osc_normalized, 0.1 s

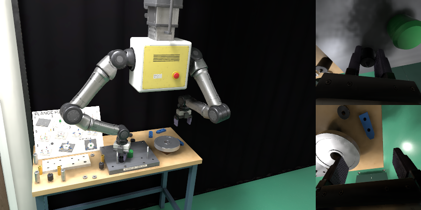R 120 -271 163, 0 0 -100, 0 -100 0, 94. L 1 209 45, 0 -1 -100, -50 -87 0, 29. Base. Camera -1325 610 945, 84 -40 -37, -40 -91 7

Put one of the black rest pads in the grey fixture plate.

[0.000, 0.000, 0.000, 0.000, 0.000, 0.000, -1.00, 0.000, 0.000, 0.000, 0.000, 0.000, 0.000, 0.07, 0.000, 0.000, 0.000]
